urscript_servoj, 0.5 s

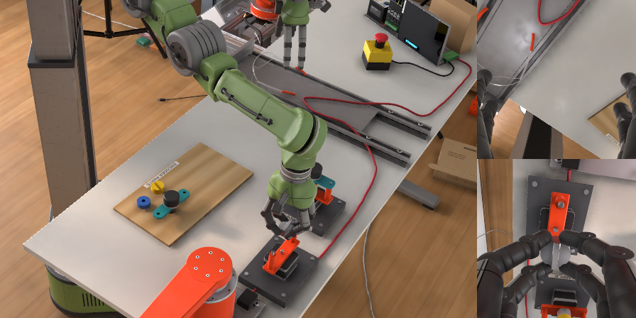R joints 54 26 31 35 142 114 -61, 398 -641 155, 0 0 -100, -86 50 0, 6, tips 19 -12 146, 18 10 146, -18 10 145, -18 -11 146. L joints -35 9 51 48 127 138 -108, 483 -88 227, 0 0 -100, 0 -100 0, 126, tips 18 74 147, 18 -74 147, -18 -74 147, -18 74 147. Torso joints 839. Base. Camera 135 -1581 1207, 12 73 -67, 99 -10 7
servoj([0.9482, 0.4610, 0.5448, 0.6190, 2.4864, 1.9836, -1.0733]) # right
rq_move(242) # right
set_thumb([0.019, -0.012, 0.146]) # right
set_index([0.018, 0.010, 0.146]) # right
set_middle([-0.018, 0.010, 0.145]) # right
set_ring([-0.018, -0.011, 0.146]) # right
servoj([-0.6161, 0.1593, 0.8855, 0.8432, 2.2192, 2.4173, -1.8768]) # left
rq_move(0) # left
set_thumb([0.018, 0.074, 0.147]) # left
set_index([0.018, -0.074, 0.147]) # left
set_middle([-0.018, -0.074, 0.147]) # left
set_ring([-0.018, 0.074, 0.147]) # left
set_torso([0.839])
set_base([0.000, 0.000, 0.0000])

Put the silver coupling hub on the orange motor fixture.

servoj([0.9468, 0.4861, 0.4096, 0.6207, 2.5774, 1.7865, -0.9513]) # right
rq_move(255) # right
set_thumb([0.018, -0.007, 0.144]) # right
set_index([0.018, 0.001, 0.142]) # right
set_middle([-0.018, 0.004, 0.143]) # right
set_ring([-0.018, -0.002, 0.142]) # right
set_base([0.000, 0.000, -0.0001])
